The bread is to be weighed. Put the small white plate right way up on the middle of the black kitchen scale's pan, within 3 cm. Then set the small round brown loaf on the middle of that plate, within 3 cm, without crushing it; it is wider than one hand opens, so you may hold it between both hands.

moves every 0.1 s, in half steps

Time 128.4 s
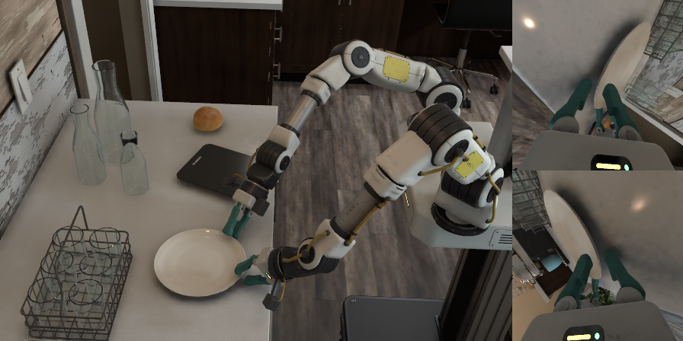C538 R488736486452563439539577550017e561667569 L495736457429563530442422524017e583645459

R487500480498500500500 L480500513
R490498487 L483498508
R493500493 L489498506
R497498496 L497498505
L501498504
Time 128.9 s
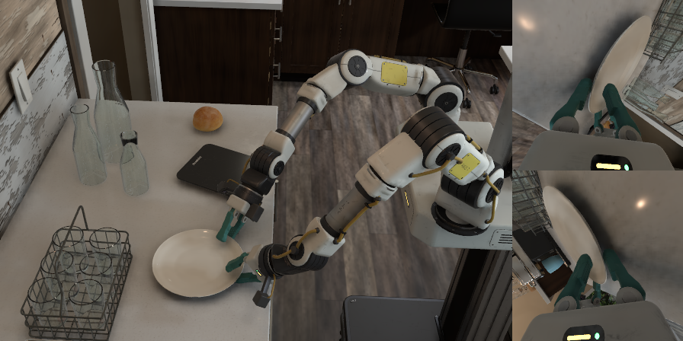C538 R485736482452563439539578550017e559672567 L491736459429563530442422524017e580646459

hold
R504496501500500500483 L502498502500500502483
hold
R502498502 L502498502500500500500
hold
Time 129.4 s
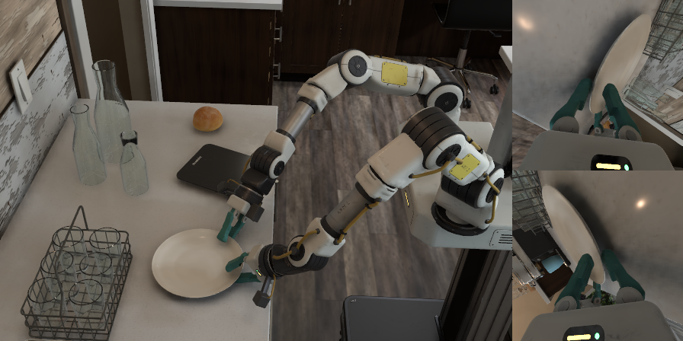C538 R485736482452563439539578550004e559672567 L491736459428563530442422524013e580646459

hold
hold
R504496501
R504490501497500505500 L502490502501500504500
R504484501493500507500 L502482502501500510500
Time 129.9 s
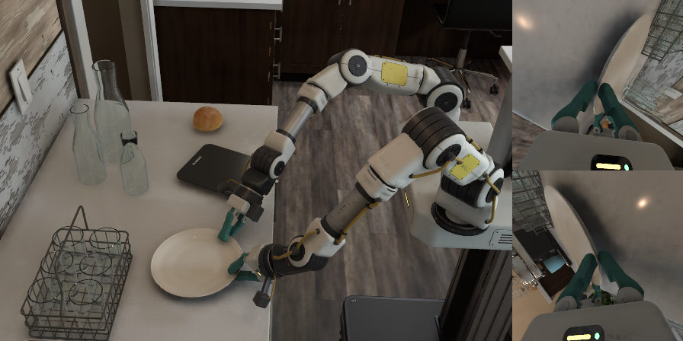C538 R485736482452562438539578548003e559671567 L491736459428562530442422523002e581646459

R504472501488498512500 L503472504504502518500
R502462502484498514500 L503464504507502521500
R502460502480498517500 L503460504508502525500
R502460500480500517500 L502460502508500525500
R502470500484500514500 L500468502507500519500
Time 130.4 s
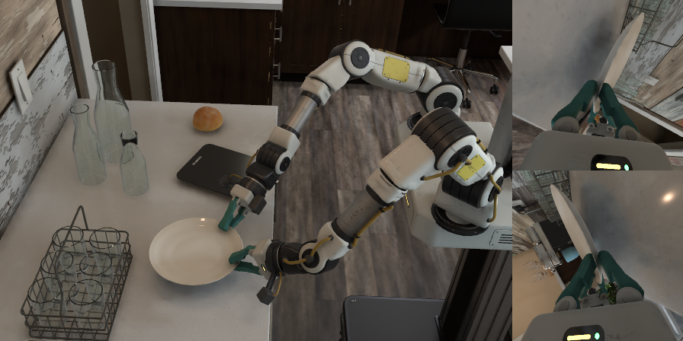C538 R485728482446547430529588536003e561667570 L491728459418546534457411518002e584645457

R502478502489500510500 L502478502506502513500
R504488501495498505500 L503488504503502508500
hold
hold
R506496515 L502496516
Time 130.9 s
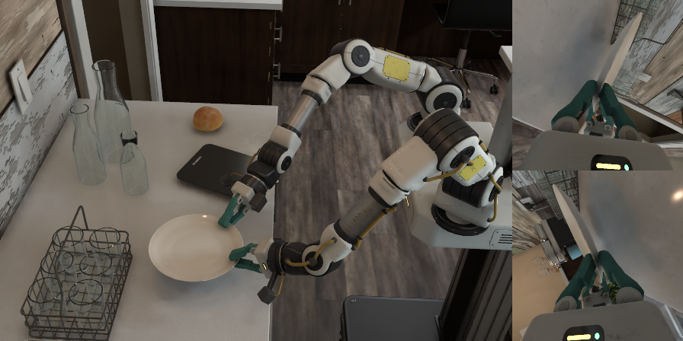C538 R485725482444541428526591532003e561666570 L491725459416541535462409515002e585645456

R506496531500500502500 L505494534500504500500
R510492559500502502500 L506492560498506500500e501492510
R513490579500504500500 L509492581498506502500
R515492593500506500500 L511492595500506502500
R514496599500506502500 L512494599500508500500
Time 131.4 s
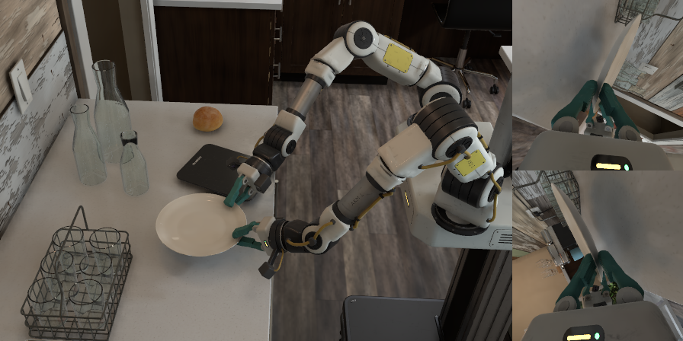C538 R488724500441541430527591531003e564659581 L492724477417541537463409517002e585642460

R514498599500506502500 L510494602500510500500
R512498599500506502500 L510496602500508500500
R514498599500506500500 L512496601500508502500
R514498599502506500500e526492567 L512496601500508502500
R514500599502506502500 L510496602500508500500
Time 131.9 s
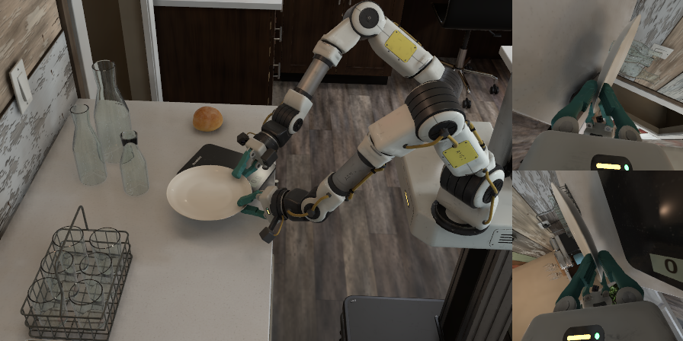C538 R491724526438541434529591529003e571653597 L495724502419541542464409519002e582640470

R512500599500506502500 L510498600500508500500
R511500595500506502500 L512498597500508500500
R511502591500506502500 L511500593500508500500
R513504589500504502500 L511502591500508502500
R513506589500504500500e531508550 L511504589500508502500e476512528
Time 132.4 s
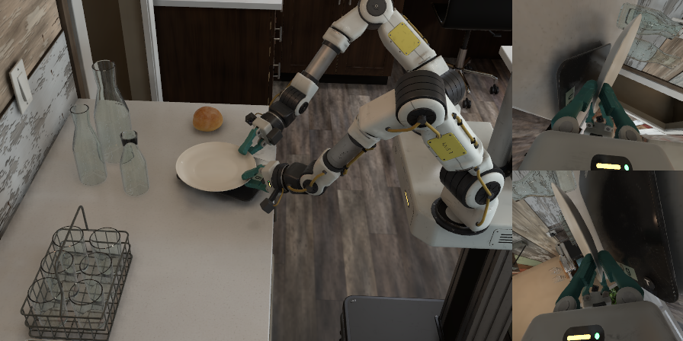C538 R494725551434541437530591528003e580652612 L497725527421541546465409521002e578640480

R511512577504504497500e526508539 L509508579498508498500
R509516561506504497500 L507514564497506494500
R505522538509504495500 L506520540495504491500
R503522518511502492500 L505522520494504489500
R501518504509500493500 L505516505495502493500
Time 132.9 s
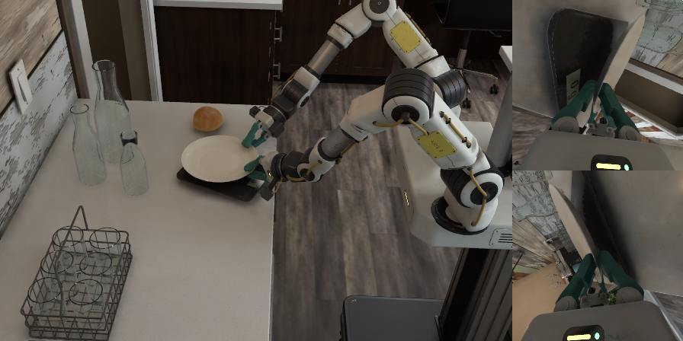C538 R496730563435548441536588531003e584653617 L498730539426548547459412525002e574642485

R500510498507500495510 L502510500495502495510
R502504498
hold
hold
hold
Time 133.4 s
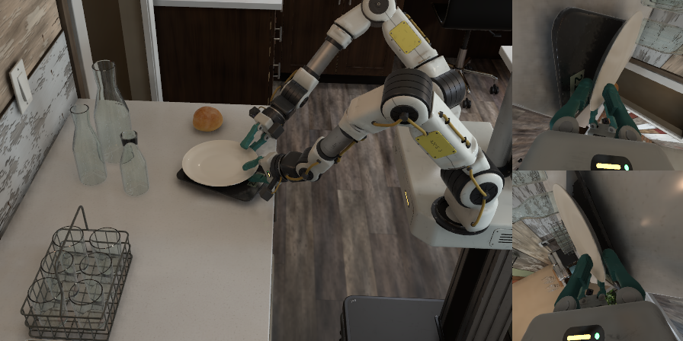C538 R496731563436550442538587533016e583653616 L498731539427550547458413527016e574642486

hold
hold
hold
hold
hold
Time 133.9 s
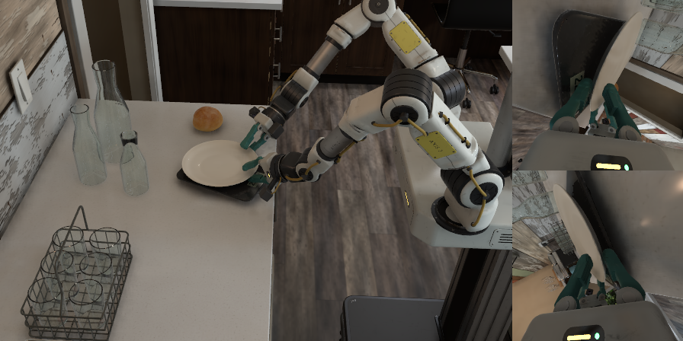C538 R496731563436550442537587533016e583653616 L498731539427550547458413527016e574642486

R501498496 L501498496
hold
hold
R502498498
hold
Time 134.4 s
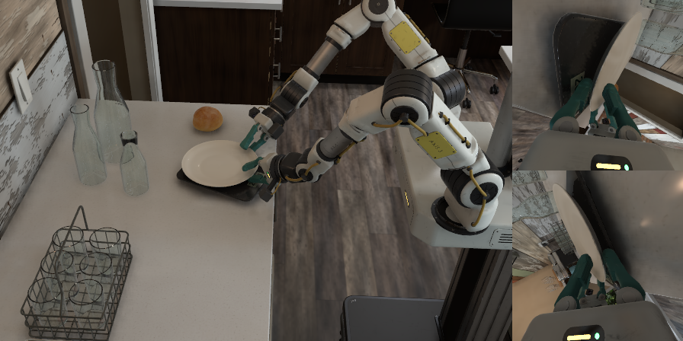C538 R496731562436550442537586533016e583653616 L498731538427550547458413527016e574642486

L504498497
R508498503 L507496495
R513494508500500500504 L515492490500500500491
R519478518 L522480487
R520460525500502500518 L527466488500498500500
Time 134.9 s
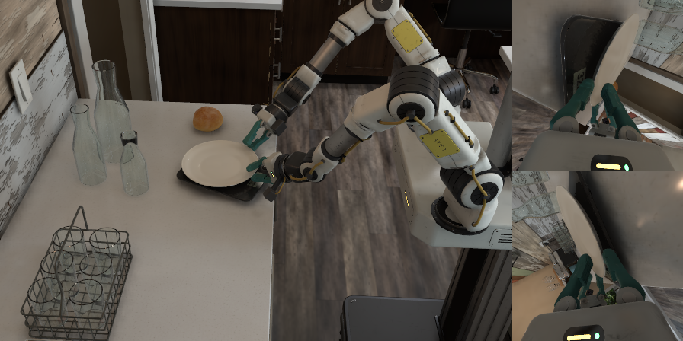C538 R498730564436550442538586533016e585651616 L500730537427550547458413527012e576640485

R502446532500510498500 L513452506500496498500
R477440540501518496528 L496450529497492494500
R449444552503526493500 L477462554497490492500
R432454560503534493508 L467474569497488492500
R424466565503538493500 L468486571495488491500
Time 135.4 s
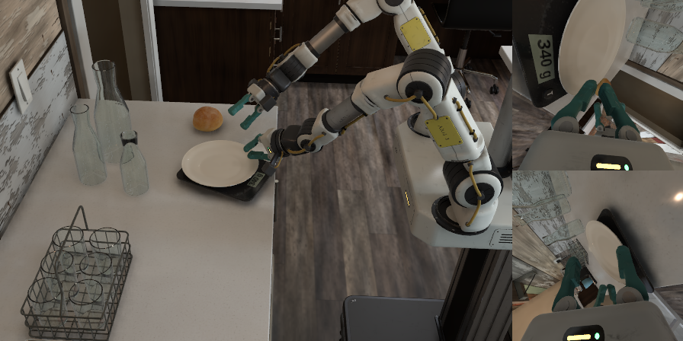C538 R488716578428554458548584525053e590642609 L497719547427555540451417525004e582636494

R424478565503538493507 L473490564495488493500
R424488565503538493500 L478494556497488494500
R423496567503540493508 L479498549497490494500
R422500565503540492500 L478502546497490494500
R424500565503540492504 L478504546497490494500
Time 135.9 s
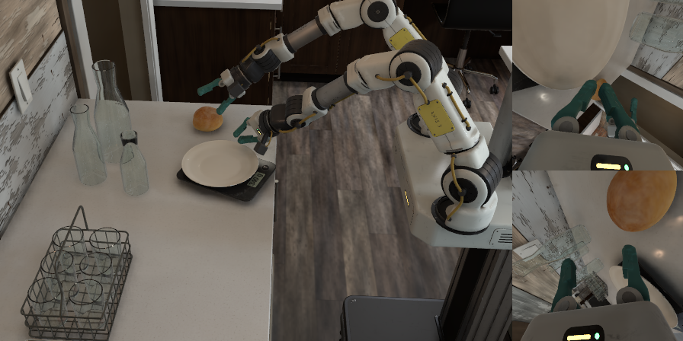C538 R467714595422561484560579509071e579645597 L490719562427561531443421523004e583640513

R428498563505538493500 L480502543497490494500
R435496558505536495500 L482498543495492495500
R453496539504526497500 L486496532
R471496522504516497500 L493494521498496500500
R487498510504510499500 L497496505
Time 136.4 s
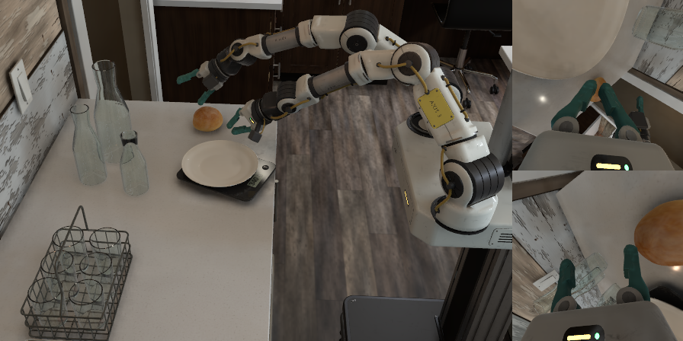C538 R454714607423564503564577496072e566655584 L486719571428564526440423522004e589649532

R496500503 L500498500
R500500500500502500500
L502500500
hold
hold
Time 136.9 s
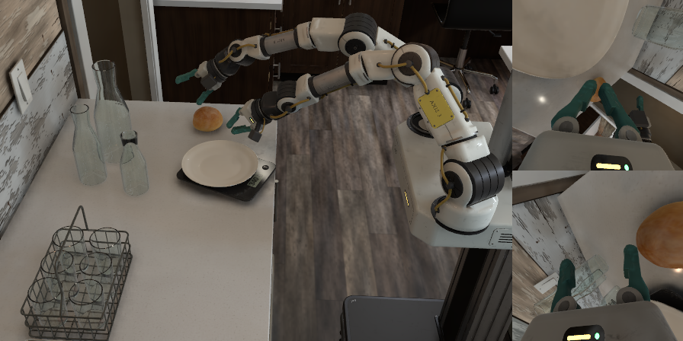C538 R454714607424564505564577495072e565657582 L486719571428564526440423522004e590650534

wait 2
R504506497
R504514497
R504524497
R507526495502500500500
R519522493
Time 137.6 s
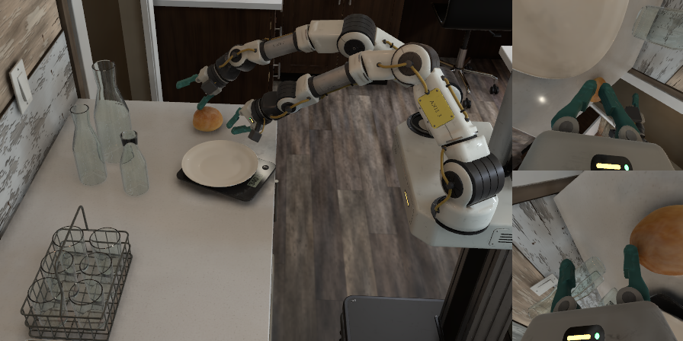C538 R454719607424564505564577496072e565658583 L486719571428564526440423522004e590650534

R529512492 L503496495
R539502488
R542500486
R543500488
R541496488500500500492
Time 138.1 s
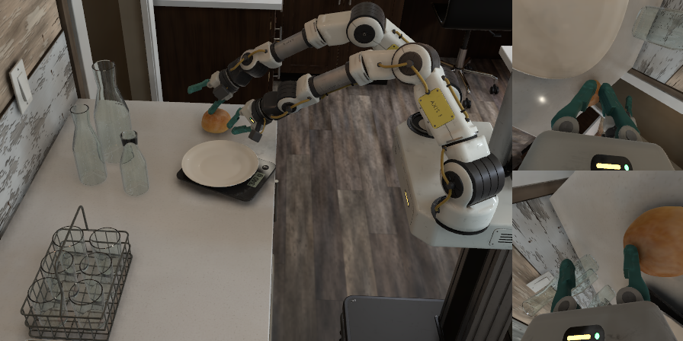C538 R463720605423564505564577496072e571650586 L486719571428564526440423522004e590650533

R533484491
R530474498500502500463 L500500502
R543474516 L496502515
R562478536500504500460 L490504528e499536533
R581486555500508500472 L486504540500500500500
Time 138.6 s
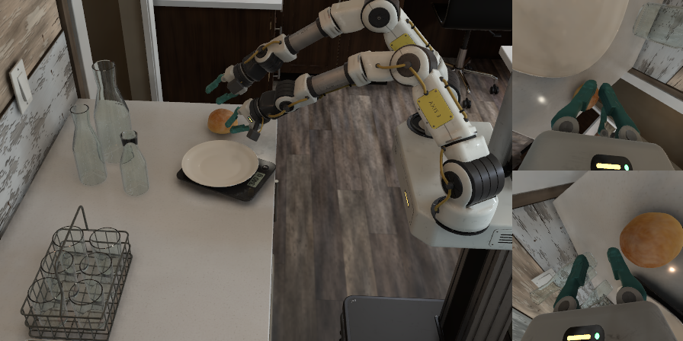C538 R474716607423564507564577495019e580642590 L485720574428564526440423522004e590653537

R587492560500508498500 L486506546
R575494548500506498500 L489506538
R553496531 L491504523
R531498516500502500500 L496502513
R515500508 L499500504
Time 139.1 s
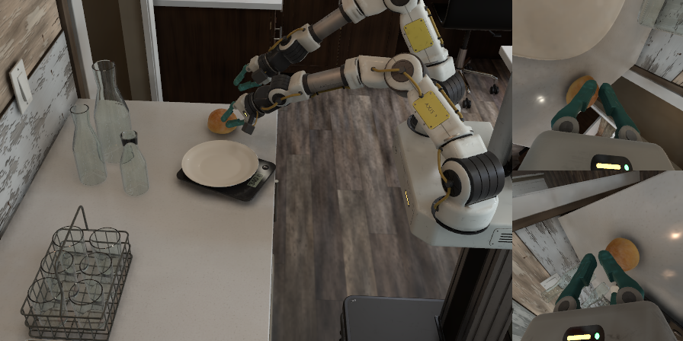C538 R489714618424564511564577492004e593637602 L482722582428564525439423522004e589663543

R508500503
hold
L502496500
hold
hold
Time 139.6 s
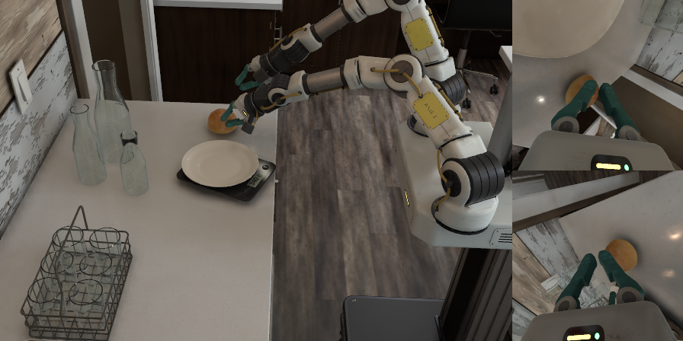C538 R490714618424564511564577492004e594637603 L481722583428564526440423522004e589663543

hold
R496510499 L498504500
R490526499 L492514503
R480546503 L481526507
R474558504 L475534510
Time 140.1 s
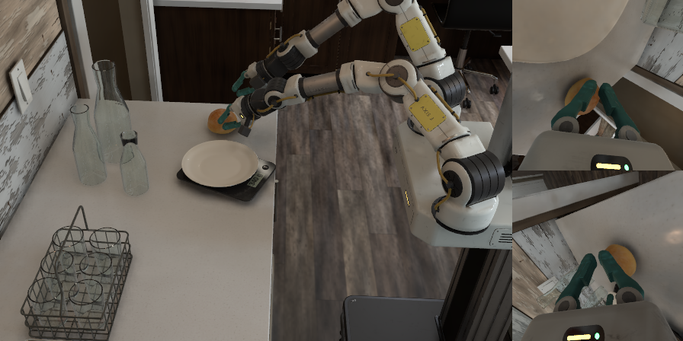C538 R487721619424565510564576492004e591641609 L478726584428564526439423522004e586667543

R472566500 L474540514
R473564498 L478540513
R481550493 L488534514
R488536488 L496528513
R496518482 L502516514
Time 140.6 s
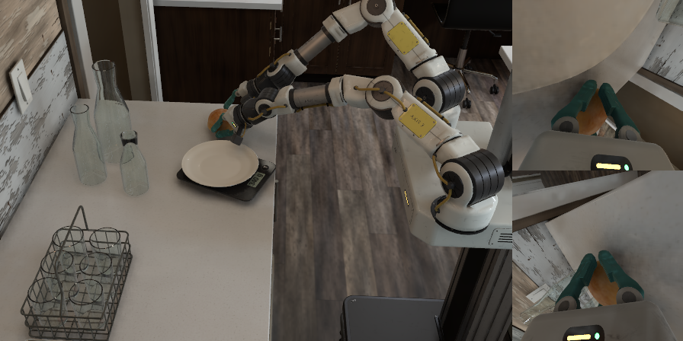C538 R481735618424564511564576492004e584655619 L474735589428564525439424522004e581678545

R497506480 L504506514
R497500482 L506500513
R498496488 L505498509
R501490494498500500500 L505490503
R503482495 L504480499
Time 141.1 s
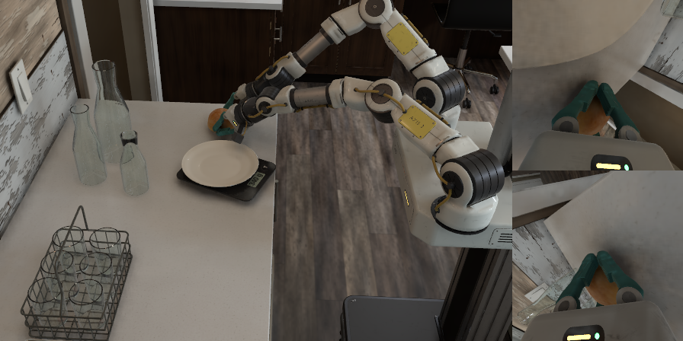C538 R480735615424564510564576491000e583655619 L475735591428564526439423522000e581681545

R504470497 L504468497
R502460498 L502460498
R502456498 L502456498
R501456496 L502456498
R502466498 L504466497
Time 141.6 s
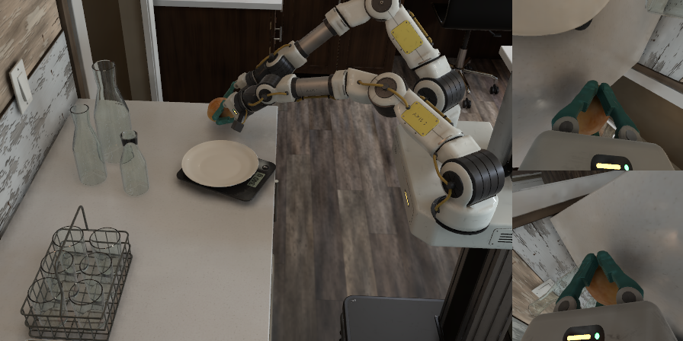C538 R480726615424564510564577491000e585648612 L475725591428564526440423522000e582676545

R502476498 L504476497
R502486498 L502486498
hold
hold
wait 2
R504498497
